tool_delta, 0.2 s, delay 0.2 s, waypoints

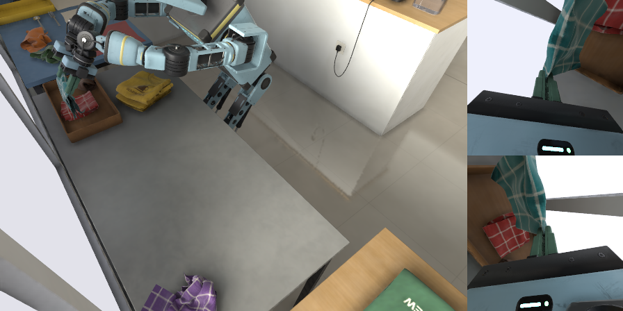R -693 725 1050, -54 74 -40, -58 -67 -46, 3. L -624 726 947, -52 75 -41, 59 67 45, 3. Base. Camera 954, 0 76 65, 100 0 0

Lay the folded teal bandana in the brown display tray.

R499518526486500500501 L500482525514500500500 B500500500
